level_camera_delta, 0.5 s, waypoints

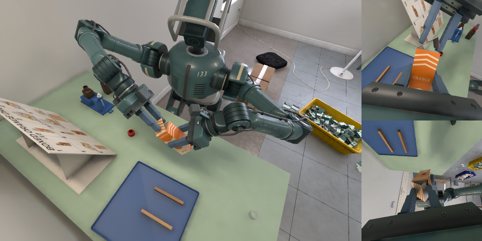R -49 415 312, 68 60 -42, 32 26 91, 28. L -1 462 291, -78 63 6, 18 13 98, 44. Base. Camera 672, 4 78 62, 100 -5 0

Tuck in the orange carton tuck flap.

R500500501500500500500 L500500500501500501498 B500500500
